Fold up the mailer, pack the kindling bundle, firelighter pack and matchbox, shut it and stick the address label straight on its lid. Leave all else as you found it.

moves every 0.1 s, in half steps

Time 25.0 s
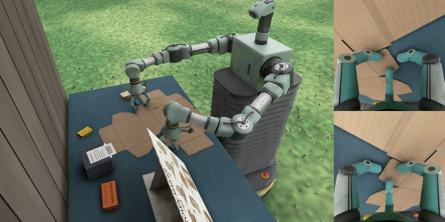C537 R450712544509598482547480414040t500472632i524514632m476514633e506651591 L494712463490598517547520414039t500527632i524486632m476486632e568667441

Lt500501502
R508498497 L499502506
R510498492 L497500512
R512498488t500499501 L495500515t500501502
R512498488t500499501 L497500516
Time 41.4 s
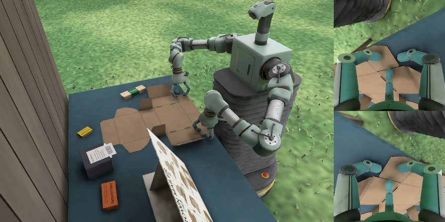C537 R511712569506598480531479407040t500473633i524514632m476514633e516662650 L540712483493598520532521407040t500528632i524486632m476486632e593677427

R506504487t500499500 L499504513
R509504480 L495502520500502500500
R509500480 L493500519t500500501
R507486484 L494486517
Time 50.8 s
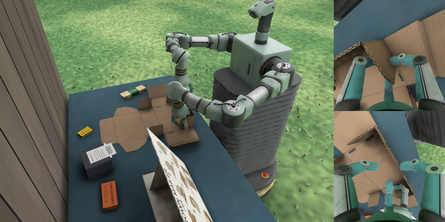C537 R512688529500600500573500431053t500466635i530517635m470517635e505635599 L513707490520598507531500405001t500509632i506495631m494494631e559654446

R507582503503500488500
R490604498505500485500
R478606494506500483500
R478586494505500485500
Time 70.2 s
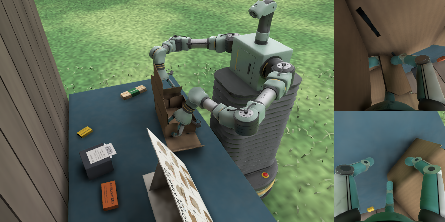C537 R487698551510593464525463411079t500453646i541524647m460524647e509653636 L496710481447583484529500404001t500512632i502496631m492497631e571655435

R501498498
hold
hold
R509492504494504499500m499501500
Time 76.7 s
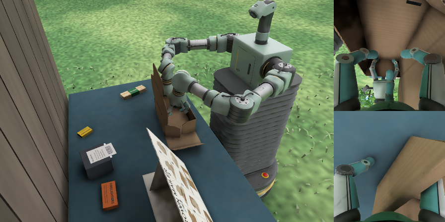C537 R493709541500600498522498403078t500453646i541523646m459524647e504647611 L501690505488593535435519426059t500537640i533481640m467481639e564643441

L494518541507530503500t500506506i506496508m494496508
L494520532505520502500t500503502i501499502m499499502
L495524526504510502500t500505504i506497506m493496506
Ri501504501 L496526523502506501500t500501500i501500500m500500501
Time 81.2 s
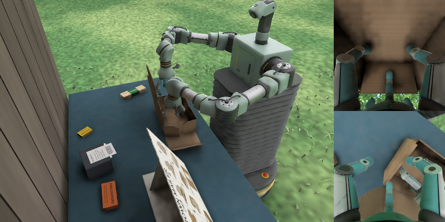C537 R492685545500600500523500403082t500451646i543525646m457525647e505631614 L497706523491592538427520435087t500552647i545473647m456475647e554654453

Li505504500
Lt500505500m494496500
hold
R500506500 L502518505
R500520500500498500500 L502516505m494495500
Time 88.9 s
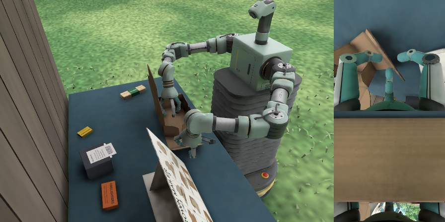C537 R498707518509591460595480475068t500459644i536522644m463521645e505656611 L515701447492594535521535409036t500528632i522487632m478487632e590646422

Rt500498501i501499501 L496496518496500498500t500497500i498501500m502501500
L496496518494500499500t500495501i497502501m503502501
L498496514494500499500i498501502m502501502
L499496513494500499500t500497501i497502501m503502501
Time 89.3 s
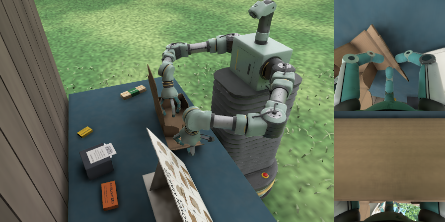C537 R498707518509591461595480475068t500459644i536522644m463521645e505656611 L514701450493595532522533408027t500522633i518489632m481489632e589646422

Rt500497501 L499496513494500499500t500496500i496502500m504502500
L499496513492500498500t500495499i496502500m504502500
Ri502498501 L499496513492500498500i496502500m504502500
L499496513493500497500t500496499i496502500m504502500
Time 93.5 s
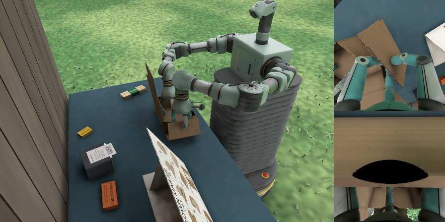C537 R497706518508592461595481475068t500459644i536523643m463521645e505655611 L510687469502599489523489403001t500514631i505497633m495497633e568627439

Ri506496504 L491480538i478513474
L495488524498502499500t500484489i479512476m521512477
Ri507495504 Lt500486492i482511480m518511481
Rt500492502 L498492514t500489494i485509484m515509485
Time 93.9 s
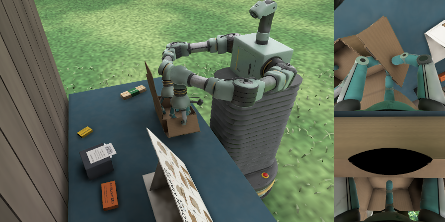C537 R497705518508592462595481475068t500459644i536523643m463521645e505654610 L509685472504599485523485404001t500515631i505497633m495497633e565625442

Ri507495504 Lt500491496i488507488m512507488
Lt500493497i491505491m509505491
R504542500503500499500t500492503i507494505 Lt500495498i494503494m506503494
R505542498514500502500i508494504 Lt500496497i496502496m504501496
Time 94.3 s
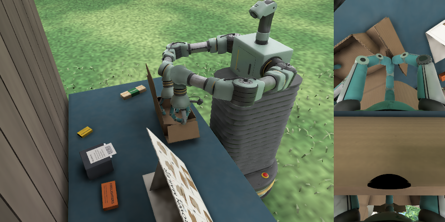C537 R498707518509592462595481475069t500457645i536521645m463521645e505655610 L509685474503599486523486404000t500512631i505500632m494500631e564625443

R499500502500500500500t500496502 L500500500500500500500t500498500i494501497m506500498
Lm507501497
Rt500496500 Lt500497499i492502495m508502496
Rt500499500i507497501 Lt500496498i491503494m508502495
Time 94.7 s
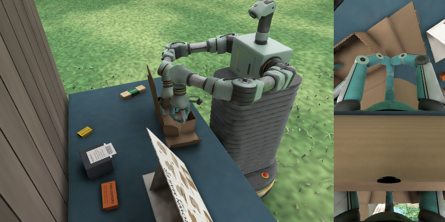C537 R497706518509592463595480475071t500454646i537520647m463521645e505654610 L508685474503599486523485404000t500512631i506499633m494499632e565625443

Rt500500499i506498500 Li490503493m509503494
Rt500498501i511500501m496502502 Lt500496498
R502498505501500503500t500499501i512501501 L498496504510502507500i493502495m507502496
R501490507504500502500i512502501 L491496505519502515500t500499500i500498498m500498498
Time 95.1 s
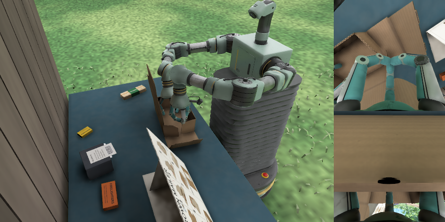C537 R497706519509592463595480475075t500452647i539520647m461523646e505654610 L508685474502599487522487403000t500511631i506499632m494499632e565625442

R503484508505500502500i512503500 L489496504528504521500t500503501i507494500m493494500
R504482506507500503500 L489498504529504522500t500501501i506495500
R504484506512500503500i499502500 L490498502528504521500t500506501i509494501m491494501
R502490505517500506500i493501499 L490500502527504519500t500503501i505497501m496497501
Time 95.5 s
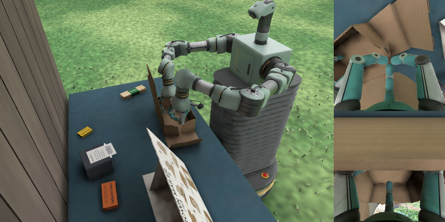C537 R497704520508594467595483474083t500452647i550523647m460523647e504651609 L505685475489599505520507402010t500513632i512494632m488494632e571632435

R502498505522500506500i492501499 L491502500523504517500t500507501i506496501m494496501
R501500503523500506500i494500499 L493504501523504517500t500503500i503498500m497498500
R500502504526500505500i497500500 L493504501521502516500t500507500i505496500m494496500
R500502504526500505500 L493506501523502517500t500502500i502499500m498499500
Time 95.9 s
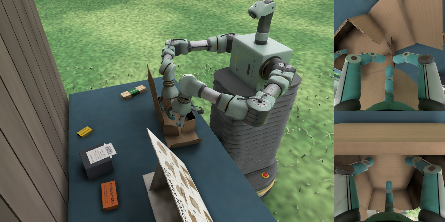C537 R497704521505598481596490472079t500452647i542523646m460523647e504645602 L503686475479596519517523404023t500519633i517491633m483490632e577639430

R500504504525500507500 L493506501521502516500t500507500i506496500m494497500
R503506503525500507500 L495506502521504516500t500502500i502499500m498499500
R503512503522500506500 L494512504519504515500t500506500i505497500m495497500
R502520505518500504500 L495522506517502512500t500504500
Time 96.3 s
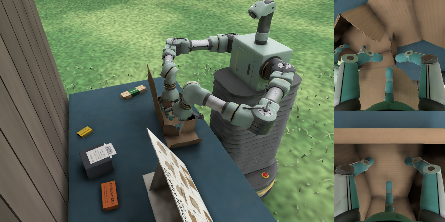C537 R497706521501600497596498471078t500452647i541523647m460523647e505640593 L501687475470590532512537408032t500524633i521488633m479488632e581646426

R500528504 L497532507
R501530503505500502500 L498534510505500504500
R501522503502500501500 L498524514
L498512523
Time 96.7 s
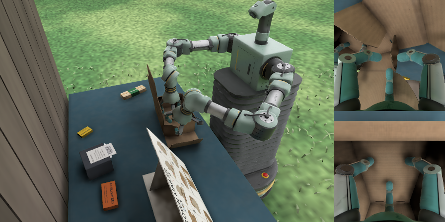C537 R497709522499600501596501471078t500452647i541523646m460523646e505641591 L501693477467587536510542410039t500528633i524487633m476486633e583652426

Rm499501501 L493504539
R502520505 L489502552
Rt500501500m498501502 L483500561
R502520505i499501501 L482498562
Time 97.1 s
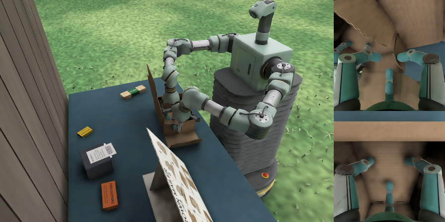C537 R497709522500600501596500471078t500452647i541523646m460523646e505641591 L500694483467587536510542410039t500528633i524486633m476486633e578653429

L484498550
L489498534
L495498515
Rt500500499m497501502 L501498498
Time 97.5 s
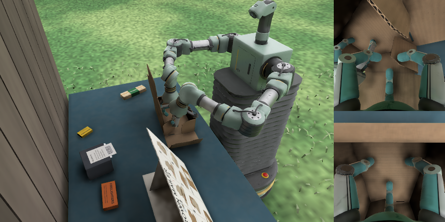C537 R497709522500600500596500471078t500453647i541524646m460524646e505641591 L497694492467587536510541410039t500528633i524486633m476486633e574653432

L508498482
L513498466
L519490454
L523480445498500499500
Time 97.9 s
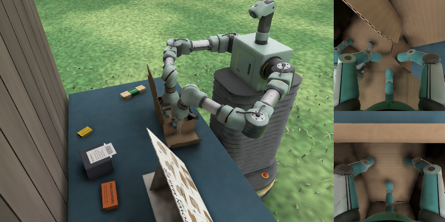C537 R497709522500600500596500471078t500453646i541524646m460523646e505641591 L499693487467587536510542410039t500528633i524486633m476486633e578653429

Rt500500501m496501503 L531464428496500494500
L537454414493500486500t500502500i502499500m498499500
L540460402487498476500t500503500i503498500m497498500
Ri499500501 L541476400482496468500t500502500i502499500m498499500
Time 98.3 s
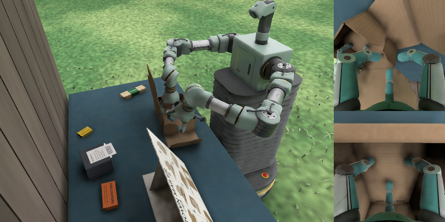C537 R497709522500600500596500471078t500453647i541524647m460523647e505641591 L505687472473591533513537408042t500529633i525486633m475486633e584646425

L541488400478496461500t500503500i503498500m497498500
Rm495502502 L539492406478496461500
L526492433484498473500
Ri498501501 L513494466491498485500
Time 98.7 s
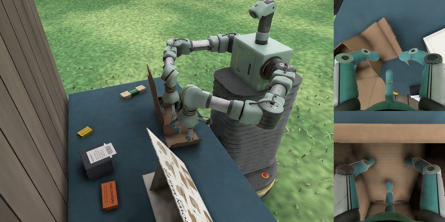C537 R497709522500600500596500471078t500453647i541523647m460523647e505641591 L513686454493598521522522405048t500532633i528484633m472484633e584637425

Rm494502502
hold
Rm494502501
hold
Rm494502501
hold
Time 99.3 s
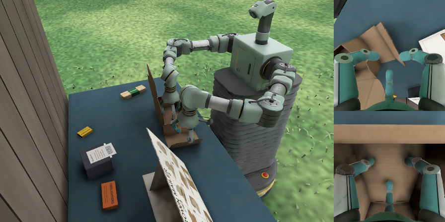C537 R497709522500600500596500471078t500453647i541524647m460523647e505641591 L513685453496598520523520405049t500532633i528484633m472484633e584636425

L500500500
Rm494502501
Ri499501500
hold
Rm494503502
hold
R503522503m493503502 L500514500502500501500t500499500i498501499m502501499
R503524503 L502546495504500502500t500494498i491505496m509505496
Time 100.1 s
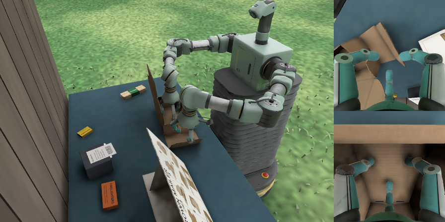C537 R497709522500600500596500471078t500453647i541524646m459524646e505641591 L513686453495598520523520405048t500532633i528484633m472484633e584636425

R504526506i500500501 L504566491506500501500t500498500i497501499m503502499
L504558491506500501500t500493497i491505495m510506496
L499534497t500498501i499501502m501500502
L497514507t500495499i496502499m503502499
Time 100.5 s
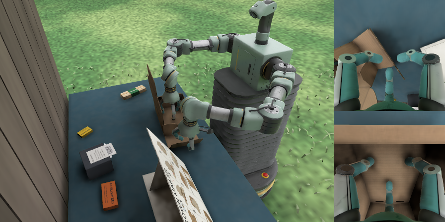C537 R497709522500600500596500471078t500453647i541524646m459523646e505641591 L514696451495597523523524406032t500526631i520488630m480489630e585643424

Rt500500499 L497506512497500501500t500499502i501499503m499499503
L498502514496502500500t500498500i497502500m503502500
L498502514t500493497i491506495m510506495
L497502512496500498500t500496501i497502501m503502501
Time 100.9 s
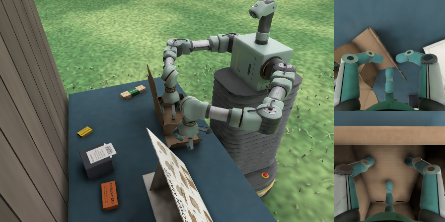C537 R497709522500600500596500471078t500453646i540524646m459523646e505641591 L513697453495598522522522405027t500523631i518490631m482490631e585643424

L498502510496500498500t500497501i498501502m502501502
L498502508495500498500t500498503i500500504m500500504
Rt500500501i501501502 L499502506t500497500i497502501m503501501
L499502506496500500500t500496500i496502500m504502500
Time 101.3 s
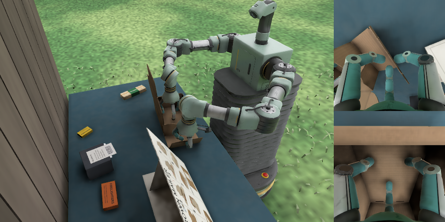C537 R497709522500600500596500471078t500453646i540523646m459523646e505641591 L513698454496598519522519404020t500519633i515491633m485491633e583643425

L500502504496500500500t500495500i495503500m504502500
Ri502501501 L500502504494500499500i496502500m504503500
Ri502501501m494504502 L499502502495500498500t500496500i496502500m504503500
L499502502495500498500t500495500i495503500m504503500
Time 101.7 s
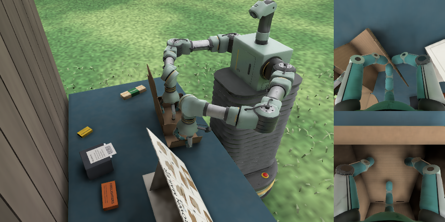C537 R497709522500600500596500471078t500453647i540523647m459523646e505641591 L513699455496599516522516404009t500514633i510494633m490494633e582643426

L499502502t500495500m504502500
Ri503501501 Lt500500499i495503500m505503500
L499494506i495504499m505503499
L497484512502500501500t500494496i494504495m505504496
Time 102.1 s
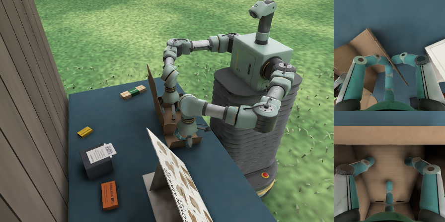C537 R497709522500600500596500471078t500453647i540524647m459524646e505641591 L513699455497599515522515404004t500514634i507495634m493495634e582642426

Rt500500499 L495472520t500485491i486509486m513508487
L493462530496500500500t500479485i479512476m521512477
Rm493504503 L491458540486500498500t500479484i478514474m522513475
Ri503501501 L489458548477500494500m522514476
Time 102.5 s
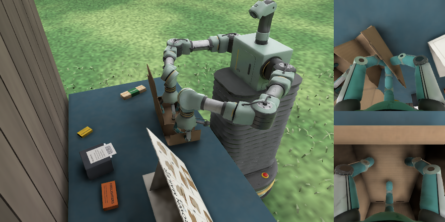C537 R497709522500600500596500471078t500453646i540524646m459524646e505641591 L512694459497599512522513403000t500510632i505495632m494495632e579639428

Rt500500501 L487460553470500493500i478515475
L487464558468500492500
Ri503501501 L486468560470500493500
Rm492504502 L487472562477500494500
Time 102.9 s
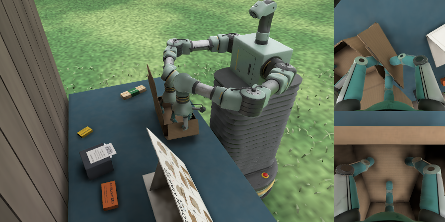C537 R497709522500600499596500471078t500453647i541524647m460523647e505642592 L510687468501600493523493403000t500510632i505495633m495495632e569630437

L488478556485500495500
L492488536m522515475
Rm492505501 L496496518498500499500
hold
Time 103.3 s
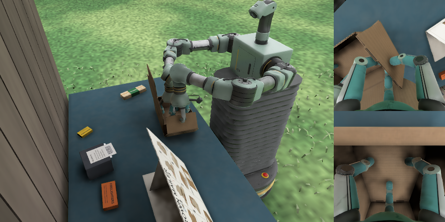C537 R497709522500600499596500471078t500453647i540524647m459523647e505642591 L508684474503599485523485404001t500510632i505494633m495494633e564626443

hold
Rm492505501
Ri504501501 L499504502506500501500t500482487i479515476m520515477
L502502496513500501500t500489492i487510486m513510486
